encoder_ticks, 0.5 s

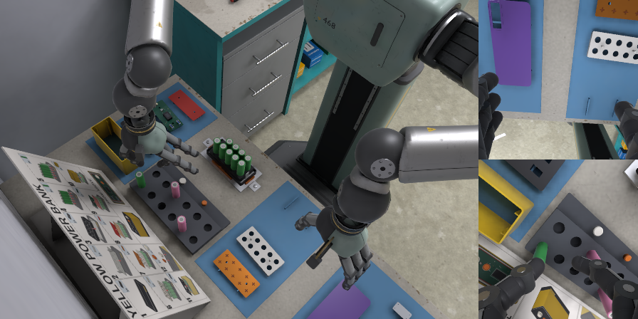R joints 114 18 -124 82 -67 27 18, 606 -137 102, -1 0 -100, -70 71 1, 28, tips 0 -24 145, 23 100 131, 0 22 147, -23 102 130. L joints 133 45 -130 114 -72 23 -119, 491 278 156, 0 0 -100, -1 -100 0, 123, tips 0 71 145, 23 -69 147, 0 -69 147, -23 -69 147. Torso joints 707. Base. Camera 853 336 968, -40 -34 -85, -72 69 6
3346,2248,634,2979,1288,2352,2254,28,0,-24,145,23,100,131,0,22,147,-23,102,130,3556,2566,567,3340,1233,2308,695,123,0,71,145,23,-69,147,0,-69,147,-23,-69,147,707,0,0,2048

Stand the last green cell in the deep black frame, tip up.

3302,2215,595,2883,1321,2362,2208,28,0,-23,145,23,103,128,0,22,147,-23,103,129,3557,2566,567,3340,1232,2308,695,122,0,71,145,23,-69,147,0,-69,147,-23,-69,147,707,0,0,2048
